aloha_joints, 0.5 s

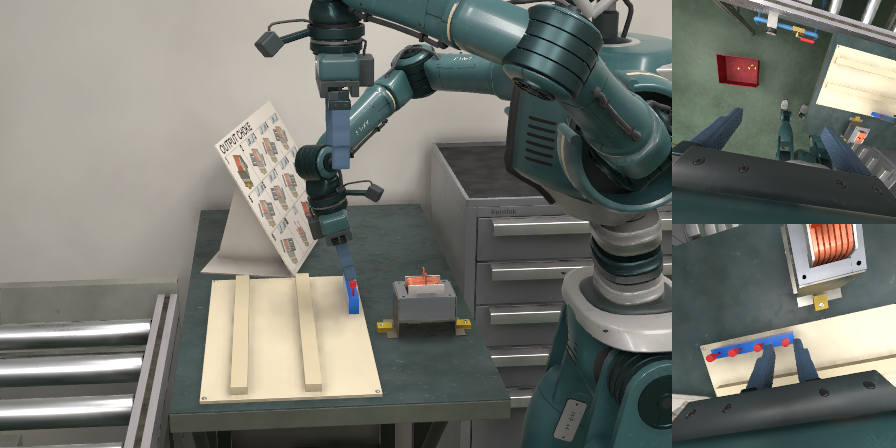R joints 82 57 -108 102 -89 78 44, 379 -289 80, -26 -1 -97, -1 100 0, 26. L joints 135 46 -111 96 -59 100 -133, 430 234 442, 0 0 -100, 0 -100 0, 110. Torso joints 481. Base. Camera 515 1585 788, -6 -95 -31, -100 6 -1
[2.356, 0.798, -1.933, 1.671, -1.022, 1.744, -2.319, 1.00, 1.436, 0.994, -1.882, 1.780, -1.549, 1.360, 0.769, 0.24, 0.481, 0.000, 0.000, 0.000]

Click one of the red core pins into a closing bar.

[2.356, 0.798, -1.933, 1.671, -1.022, 1.744, -2.319, 1.00, 1.403, 0.980, -1.890, 1.763, -1.569, 1.328, 0.771, 0.24, 0.481, 0.000, 0.000, 0.000]
